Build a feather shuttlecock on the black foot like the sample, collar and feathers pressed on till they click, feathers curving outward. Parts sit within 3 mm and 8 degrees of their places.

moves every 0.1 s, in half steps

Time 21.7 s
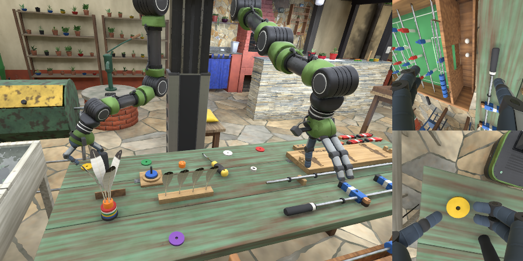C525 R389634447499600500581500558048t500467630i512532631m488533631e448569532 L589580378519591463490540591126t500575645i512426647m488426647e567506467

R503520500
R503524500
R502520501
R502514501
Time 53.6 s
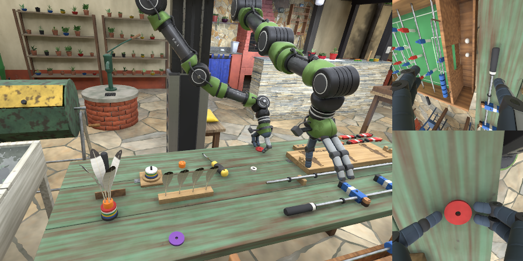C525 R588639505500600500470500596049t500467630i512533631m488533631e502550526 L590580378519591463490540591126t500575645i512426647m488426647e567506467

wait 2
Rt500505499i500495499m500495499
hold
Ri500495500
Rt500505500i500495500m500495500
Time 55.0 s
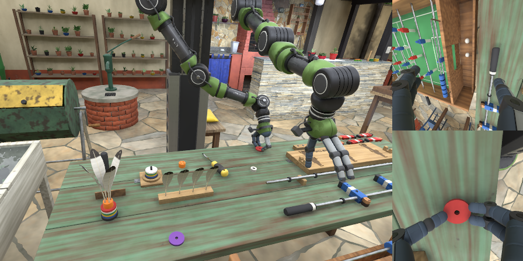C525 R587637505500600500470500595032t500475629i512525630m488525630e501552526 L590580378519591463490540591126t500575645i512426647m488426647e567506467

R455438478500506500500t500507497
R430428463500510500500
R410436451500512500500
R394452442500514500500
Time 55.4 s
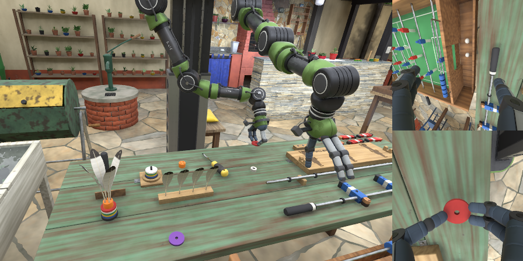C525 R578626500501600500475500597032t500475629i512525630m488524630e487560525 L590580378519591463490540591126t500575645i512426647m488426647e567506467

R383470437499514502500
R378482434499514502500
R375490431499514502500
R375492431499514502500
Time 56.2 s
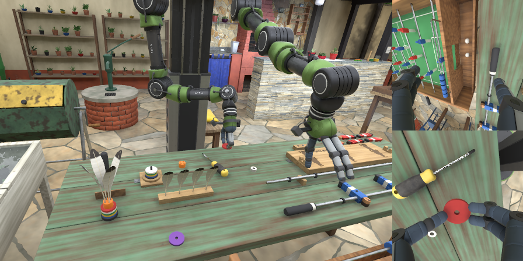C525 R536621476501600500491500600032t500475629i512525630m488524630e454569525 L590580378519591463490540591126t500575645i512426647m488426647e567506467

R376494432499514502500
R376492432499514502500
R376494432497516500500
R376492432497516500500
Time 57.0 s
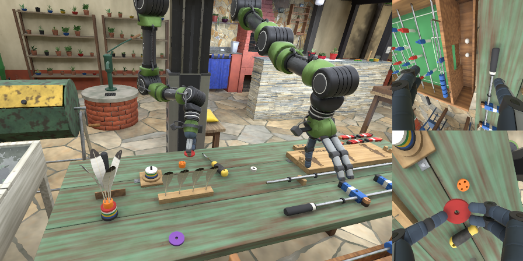C525 R494619452500600500508500600032t500475629i512525630m488524630e440569536 L590580378519591463490540591126t500575645i512426647m488426647e567506467

R377494431497514500500
R377496431497514500500
R381502433499514502500
R389508439499512502500
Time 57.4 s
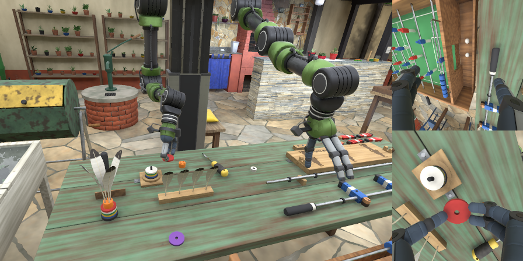C525 R473619440501600500517500599032t500475629i512525630m488524630e442569537 L590580378519591463490540591126t500575645i512426647m488426647e567506467

R411510449499510502500
R438512466
R464510482499504502500
hold
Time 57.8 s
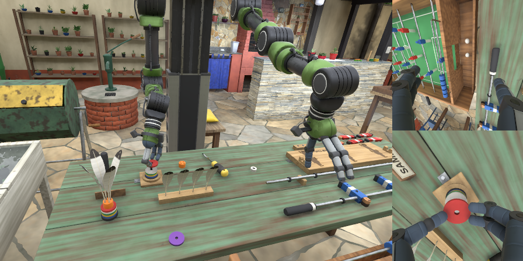C525 R461621433500600500521500598032t500475629i512525630m488524630e444569534 L589580378519591463490540591126t500575645i512426647m488426647e567506467

hold
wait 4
R502498501
hold
hold
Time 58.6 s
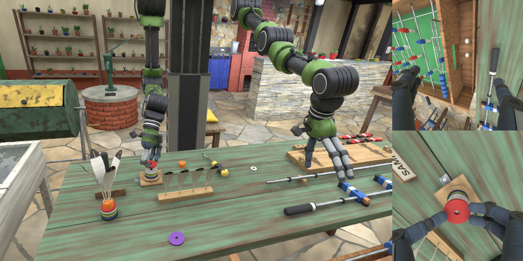C525 R460621432500600500521500598032t500475629i512525630m488524630e445569534 L589580378519591463490540591126t500575645i512426647m488426647e567506467

hold
R502502504
R502506504
R502514504
R500518503
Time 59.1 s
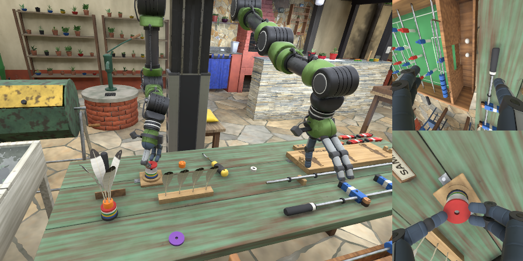C525 R460622432500600500521500598032t500475629i512525630m488524630e444569534 L590580378519591463490540591126t500575645i512426647m488426647e567506467

R500522503
R499522502
R499516502
hold
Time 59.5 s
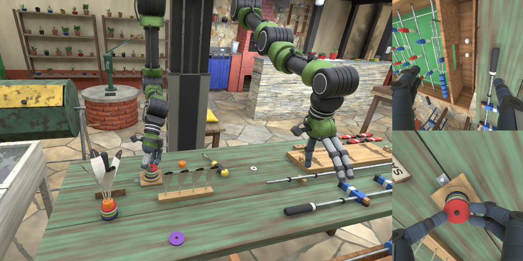C525 R460626433500600500521500598032t500475629i512525630m488524630e444569534 L590580378519591463490540591126t500575645i512426647m488426647e567506467

hold
hold
Ri500494499m500495499
Rt500501504i500498503m500498503
Rt500484515i500517515m500517515
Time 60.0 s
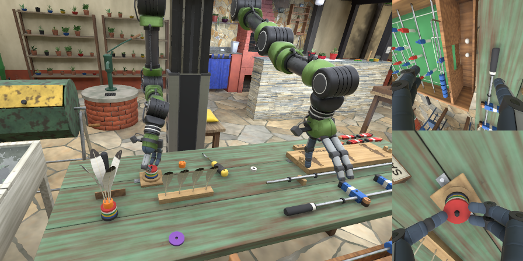C525 R460626433500600500521500598032t500475630i512525632m488524631e444569534 L590580378519591463490540591126t500575645i512426647m488426647e567506467

Rt500462518i500537517m500538517
Rt500452512i500546511m500546511
Ri500532502
hold
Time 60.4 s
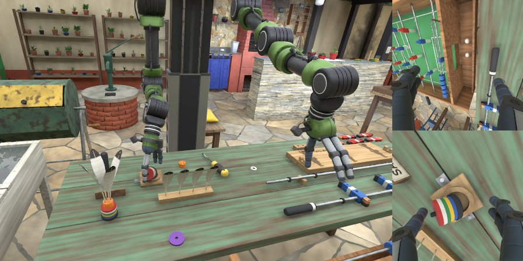C525 R460626433500600500521500598112t500435647i512565648m488564648e444569535 L590580378519591463490540591126t500575645i512426647m488426647e567506467

Rt500494499i500505499m500506499
hold
hold
R500488503t500505500i500495500m500495500
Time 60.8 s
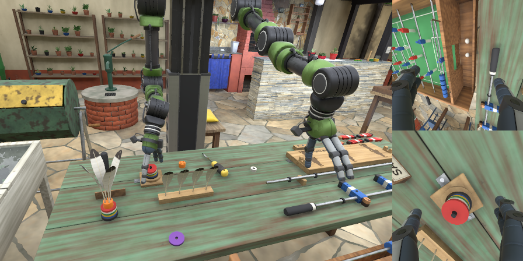C525 R460626433500600500521500598126t500425646i512574647m488575647e444569534 L590580378519591463490540591126t500575645i512426647m488426647e567506467

R502476504t500512500i500488500m500487500
R509462511
R519456521t500510499i500490499m500490499
R543466543t500510499i500490499m500490499
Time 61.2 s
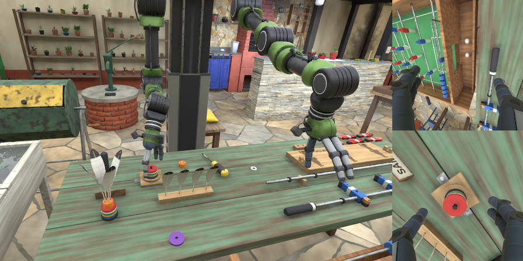C525 R461622433500600500522500598109t500436646i512563647m488562647e444569535 L589580378519591463490540591126t500575645i512426647m488426647e567506467

R567482562t500511500i500489500m500489500
R586502580t500512500i500488500m500488500
R593514587500502500500t500512500i500488500m500488500
R593530587t500511500i500488500m500488500
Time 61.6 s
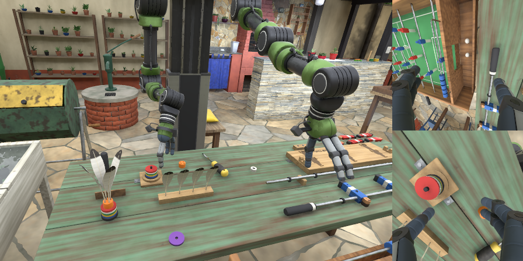C525 R475620446499600499522501598079t500451646i512548647m488547647e440568541 L590580378519591463490540591126t500575645i512426647m488426647e567506467

R584538579t500512500i500488500m500488500
R564538562t500512500i500488500m500488500
R543532543t500512500i500488500m500489500
R523520523t500503500i500498500m500498500
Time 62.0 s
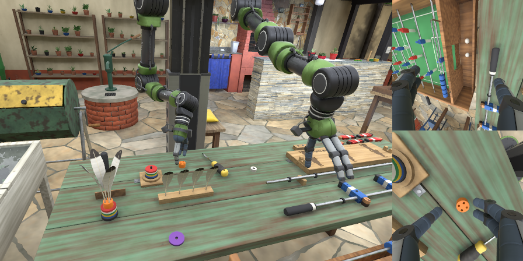C525 R487626457499600499522501597051t500465646i512534647m488533647e435568541 L590580378519591463490540591126t500575645i512426647m488426647e567506467

Rt500506499i500495499m500494499
Rt500502500i500499500m500499500
Rt500506499i500495499m500495499
Rt500501500i500498500m500499500
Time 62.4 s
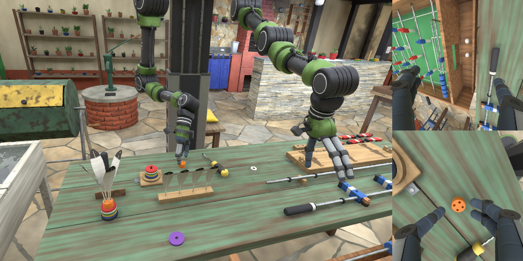C525 R488628458499600500522500597044t500469645i512531646m488530646e435568541 L590580378519591463490540591126t500575645i512426647m488426647e567506467

Rt500503500i500498500m500497500
R502502501t500499501i500500501m500500501
R503508502t500499500
R505518503m500501500
R505528503t500499500
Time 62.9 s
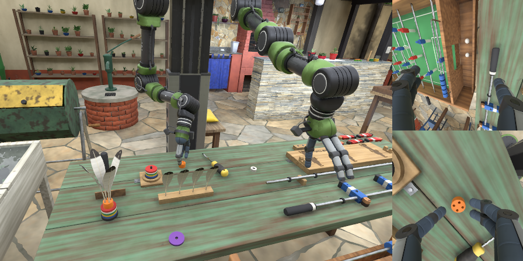C525 R488629458500600500522500597041t500470645i512529647m488529647e435568540 L590580378519591463490540591126t500575645i512426647m488426647e567506467

R503530502
R502526501
R499518502
hold
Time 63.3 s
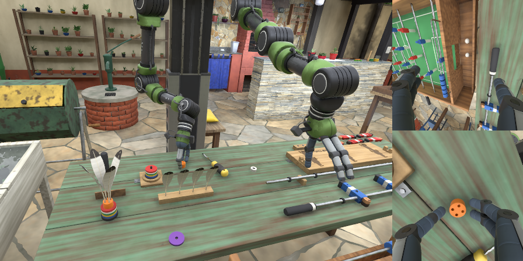C525 R489634458500600500522500597042t500470646i512529647m488529646e436568540 L590580378519591463490540591126t500575645i512426647m488426647e567506467

hold
hold
hold
Rt500505500i500494500m500495500
hold
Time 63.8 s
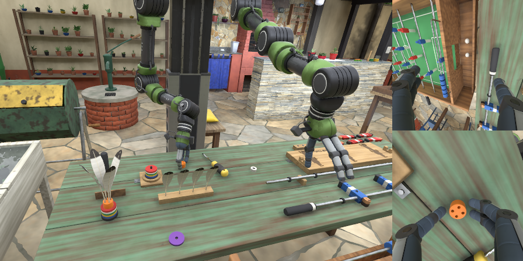C525 R489634458500600500522500597038t500472646i512527647m488527646e436568540 L590580378519591463490540591126t500575645i512426647m488426647e567506467

Rt500505500i500494500
Rt500505500i500494500m500495500
Rt500505500i500494500m500495500
Rt500505500i500494500m500495500
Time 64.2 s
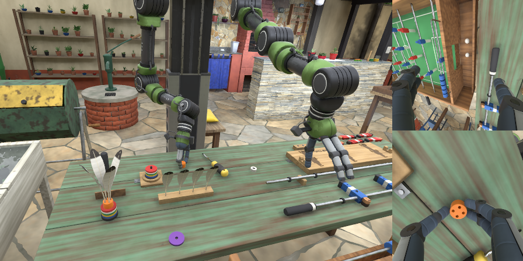C525 R489634458500600500522500597026t500478646i512520647m488521646e436568540 L590580378519591463490540591126t500575645i512426647m488426647e567506467

Rt500505500i500494500m500495500
Rt500500499i500499500m500499500
Rt500515494i500488495m500489496
Rt500530484i500476489m500477490
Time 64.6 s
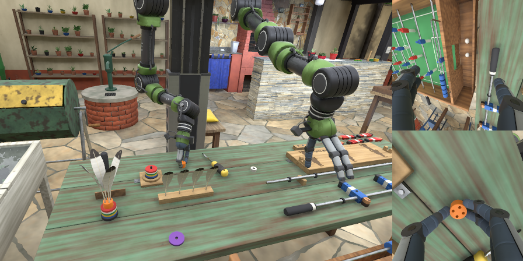C525 R489634458500600500522500597021t500480645i512517647m488519646e436568540 L590580378519591463490540591126t500575645i512426647m488426647e567506467

Rt500539476i500468483m500469485
hold
R502496501t500535479i500468483
R500490500t500534480i500467483m500469485
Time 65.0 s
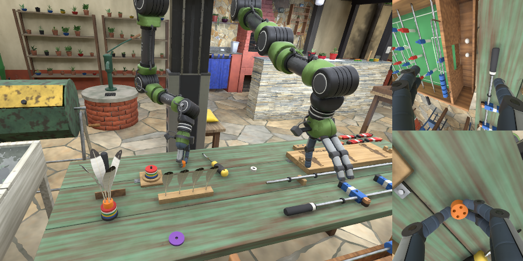C525 R489634458500600500522500597018t500483643i512517646m488519646e436568540 L590580378519591463490540591126t500575645i512426647m488426647e567506467

R495476497501506498500
R484460488501514498500
R470444476501524498500
R456434462504536498500
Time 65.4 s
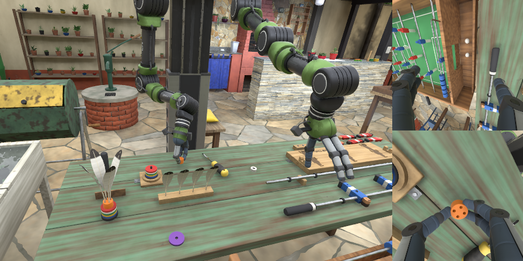C525 R487629456501600500529500596018t500483643i512517646m488519646e436568540 L590580378519591463490540591126t500575645i512426647m488426647e567506467

R441432449504548498500
R428438439504554498500
R419452431504556498500
R413468426504558498500
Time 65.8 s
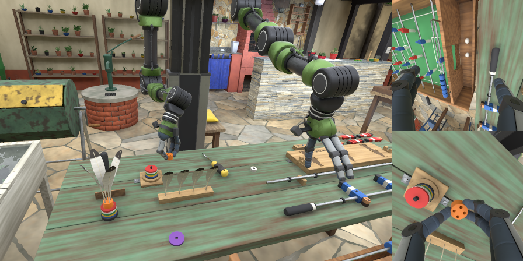C525 R474617444504600503559496581018t500483643i512517646m488519646e442569535 L590580378519591463490540591126t500575645i512426647m488426647e567506467

R414486427506554499500
R421500435506550499500
R438508449503538500500
R458510466500526500500
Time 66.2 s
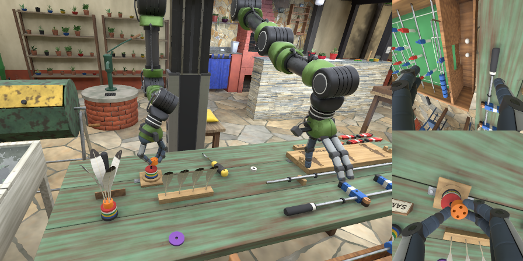C525 R462617434506600504578493563018t500483643i512517646m488519646e447569525 L590580378519591463490540591126t500575645i512426647m488426647e567506467

R478506482500514500500
R490504493
hold
hold
hold
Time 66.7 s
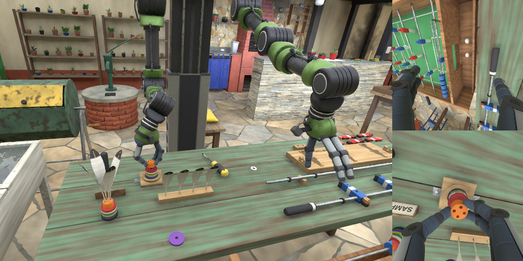C525 R459618432506600504581493558018t500483643i512517646m488519646e447569523 L590580378519591463490540591126t500575645i512426647m488426647e567506467

R500500503t500533481i500467482m500469484
R501500506
R500504507
R499508504
R500510503
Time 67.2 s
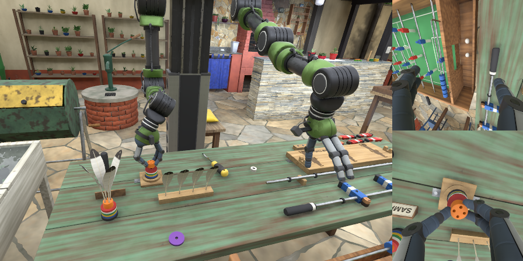C525 R459619432506600504581493558018t500483643i512517646m488518646e447569524 L590580378519591463490540591126t500575645i512426647m488426647e567506467

R499512502
R499512502
R499512502
R500512503
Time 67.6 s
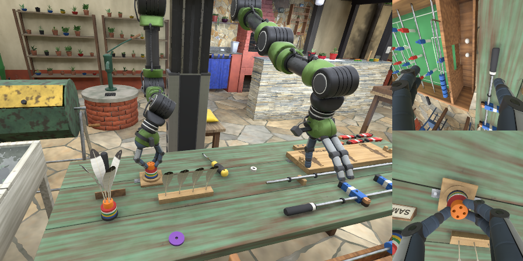C525 R459621432506600504581493558018t500483643i512517646m488518646e447569524 L590580378519591463490540591126t500575645i512426647m488426647e567506467

R500514503
R500518503
R499522502
R499524502
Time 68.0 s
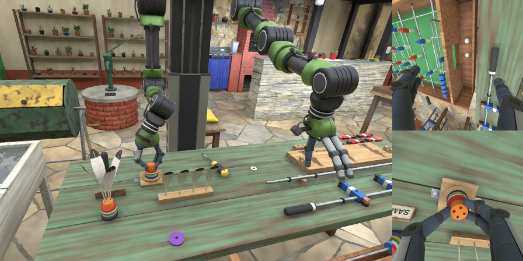C525 R459622432506600504581493558018t500483643i512517646m488518645e447569523 L590580379519591462490540591126t500575645i512426647m488426647e567506467

R498526503t500535479i500469484m500471486
R499526504
R499500502
hold
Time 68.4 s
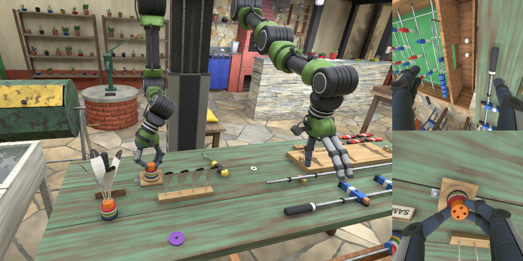C525 R459622432506600504581493558018t500484642i512518646m488519645e447569523 L590580379519591462490540591126t500575645i512426647m488426647e567505467

hold
hold
hold
hold
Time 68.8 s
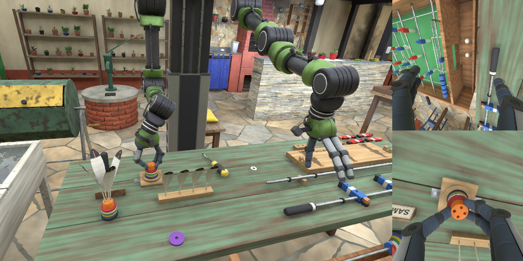C525 R459621432506600504581492558018t500484642i512518646m488519645e447569523 L590580378519591463490540591126t500575645i512426647m488426647e567506467

R499498502
hold
hold
hold
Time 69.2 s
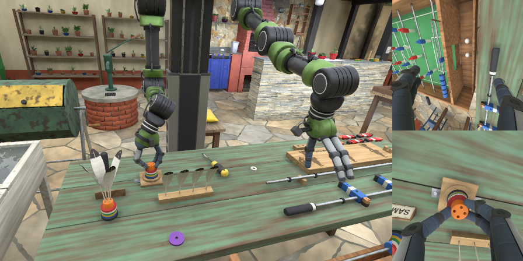C525 R459621432506600504581492558018t500484642i512518646m488519646e447569523 L590580378519591463490540591126t500575645i512426647m488426647e567506467

R500500503t500527486i500475489m500477490
R499502504t500510496i500491497m500492497
Rt500499500i500501500m500501500
R499504504t500498500i500502500m500501500
Rt500497500i500503500m500502500
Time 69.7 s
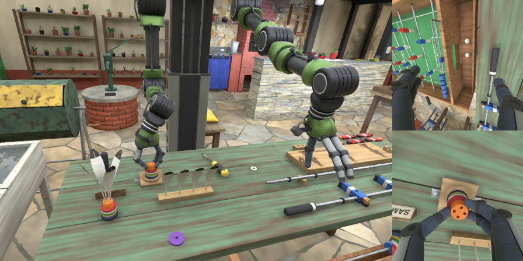C525 R459621432506600504581493558022t500482643i512520646m488521646e447569523 L590580378519591463490540591126t500575645i512426647m488426647e567506467

Rt500497500i500503500m500503500
Ri500503500
hold
Rt500497501i500503500m500502500
R500496503t500496501i500503500
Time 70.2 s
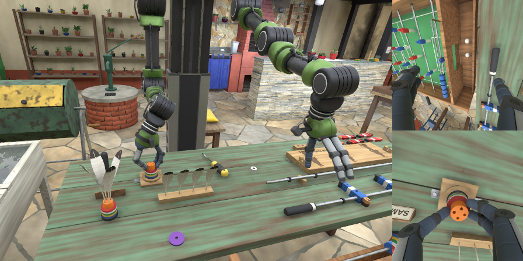C525 R459622432506600504581493558029t500478643i512524646m488524646e447569524 L590580378519591463490540591126t500575645i512426647m488426647e567506467

R500490503t500496502m500502500
R501476498501498498500t500497502
R503456495502492497500t500498501
R509430484507482490500
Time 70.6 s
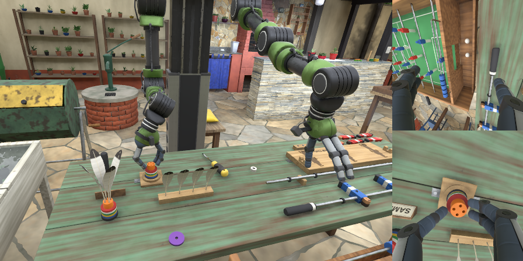C525 R459619432507600505580492559035t500473645i512526646m488526646e447569523 L590580378519591463490540591126t500575645i512426647m488426647e567506467

R512412476512468484500t500499500
R518398464516456477500
R522392455520448472500
R530396443521444471500
